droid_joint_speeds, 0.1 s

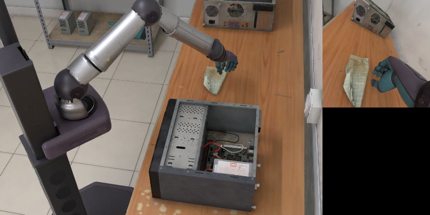R joints 4 59 -4 74 66 24 -83, 723 11 85, 4 6 -100, 93 37 5, 13, tips 15 33 124, 21 61 125, 4 61 125, -12 62 121, -28 64 109. Torso joints 692. Camera -205 -1105 1252, 35 63 -69, 84 -53 -7

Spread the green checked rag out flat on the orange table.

[-0.35, 0.00, -0.25, 0.17, 0.07, -0.43, 0.66, 0.85, 0.000, 0.000, 0.000, 0.000, 0.000, 0.000, 0.000, 0.000, 0.000, 0.000, 0.000, 0.000, 0.000, 0.000, 0.000, 0.000]
